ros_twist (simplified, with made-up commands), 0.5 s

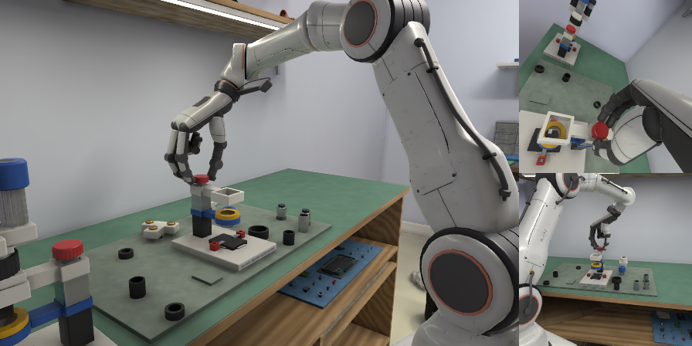R 648 95 177, 1 0 -100, 6 100 0, 35, tips 21 39 177, 34 95 178, 9 95 178, -14 57 94, -31 55 85. Base. Camera -117 462 359, 80 -56 -21, -57 -82 1

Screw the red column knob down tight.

twist: {linear: {x: -0.001, y: 0.000, z: 0.001}, angular: {x: 0.00, y: 0.00, z: 0.27}}
gripper: {position: 0.013}
thumb: {thumb_x: 0.001, thumb_y: 0.016, thumb_z: -0.005}
index: {index_x: -0.002, index_y: -0.006, index_z: -0.003}
middle: {middle_x: 0.000, middle_y: -0.007, middle_z: -0.004}
ring: {ring_x: 0.000, ring_y: 0.000, ring_z: -0.007}
little: {little_x: 0.001, little_y: 0.002, little_z: -0.008}
cmd_vel: {linear: {x: 0.000, y: 0.000}, angular: {z: 0.000}}
